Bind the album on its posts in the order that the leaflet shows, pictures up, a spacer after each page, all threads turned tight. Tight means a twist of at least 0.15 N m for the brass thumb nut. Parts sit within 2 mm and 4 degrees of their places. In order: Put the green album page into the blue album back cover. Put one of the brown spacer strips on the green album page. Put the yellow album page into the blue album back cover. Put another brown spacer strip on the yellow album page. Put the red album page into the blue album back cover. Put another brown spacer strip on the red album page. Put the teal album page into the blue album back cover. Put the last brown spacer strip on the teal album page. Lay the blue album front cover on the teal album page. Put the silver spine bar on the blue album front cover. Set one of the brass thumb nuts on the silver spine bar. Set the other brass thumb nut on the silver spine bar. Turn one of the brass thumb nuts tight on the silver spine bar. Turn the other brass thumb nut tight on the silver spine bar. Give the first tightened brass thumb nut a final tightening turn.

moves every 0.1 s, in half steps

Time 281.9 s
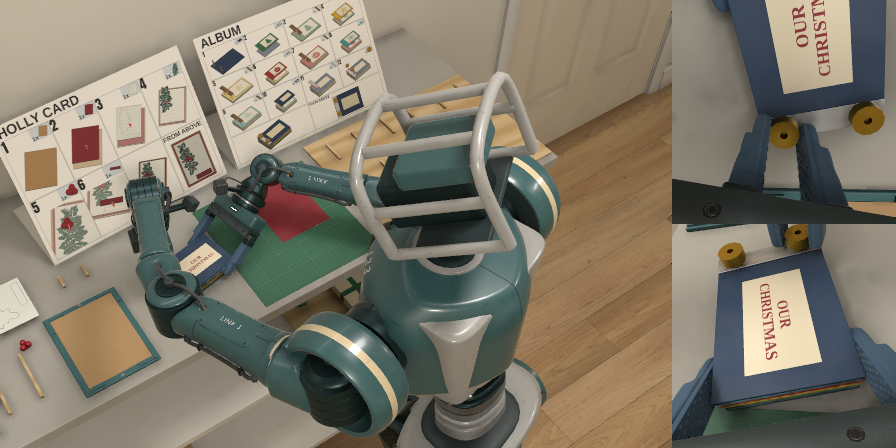C549 R440864545446559440426500567095e542828555 L420858535500600500529500404022e443791464

L502498500500612500500
L502498500498612500500
L502498500498612500500
L500498500500612500500
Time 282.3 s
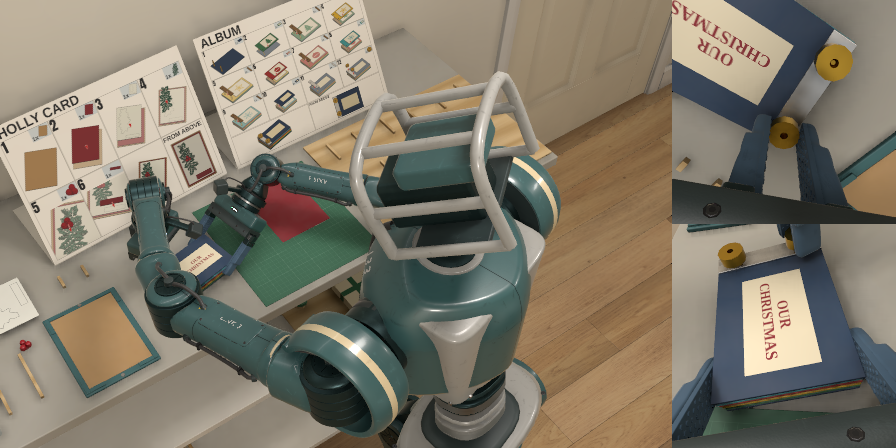C549 R440864545446559440426500567095e542828555 L420858535500600500448500414022e443790464

L500500500500614500500
L500500500498606500500
L502498500498566500500
hold
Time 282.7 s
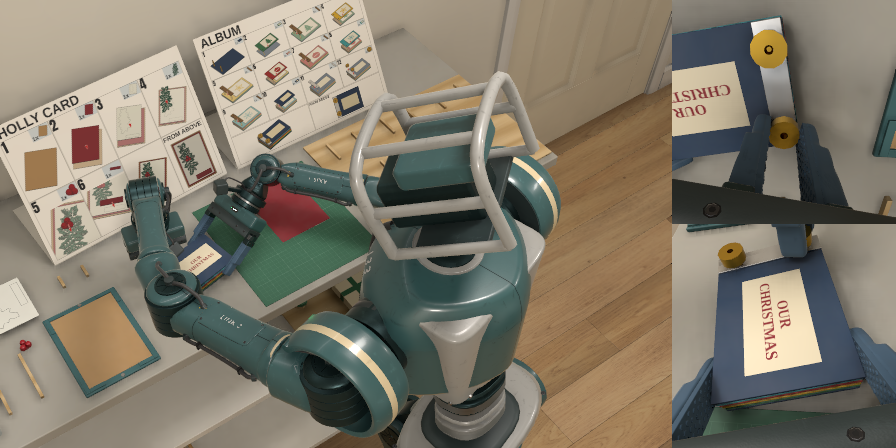C549 R440864545446559440426500567095e542828555 L420858535500600500409500459022e443790464

hold
hold
L500500500500500500510
L500500500500500500509
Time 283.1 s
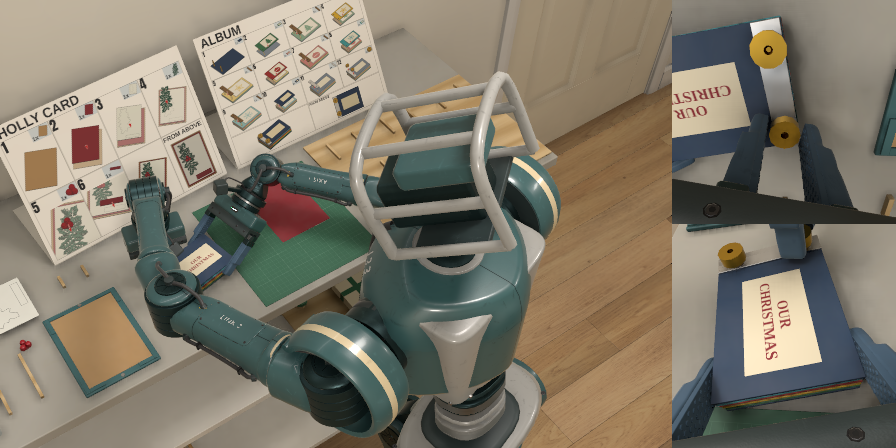C549 R440864544446559440426500567095e542828555 L421858535500600500408500460030e443790464

L500500500
hold
L500500500500476500500
L500500500500430500500
